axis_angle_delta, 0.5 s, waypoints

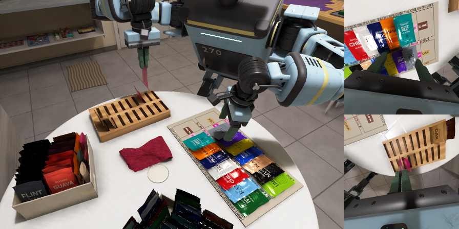R 451 -183 200, 7 1 -100, 84 -55 6, 5. L 492 164 96, -5 -19 -98, -84 -53 14, 76. Base. Camera 991 267 570, -64 -39 -66, -52 85 0

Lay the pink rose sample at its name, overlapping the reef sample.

right position: 5.3 13.0 0.1; rotation: 0.56 0.02 -0.83 34.5; gripper: 0.6
left position: 7.9 2.5 6.8; rotation: -0.61 -0.15 -0.78 44.0
base: 0.0 0.0 0.0
